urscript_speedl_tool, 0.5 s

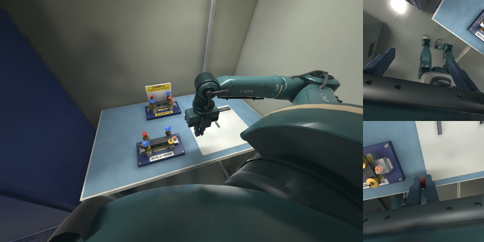R 71 384 311, 1 100 1, 95 -1 30, 11. L -332 142 20, 0 100 0, 82 0 57, 110. Base. Head -34 46. Camera 479, 0 71 70, 100 0 0

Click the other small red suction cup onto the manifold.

speedl(in_tool([0.016, -0.186, -0.039, -0.02, 0.00, 0.00]), a=5) # right
rq_move(255) # right
speedl(in_tool([0.000, 0.000, 0.000, 0.00, 0.00, 0.00]), a=5) # left
rq_move(0) # left
set_base([0.000, 0.000, 0.000])
set_head([0.00, 0.00])
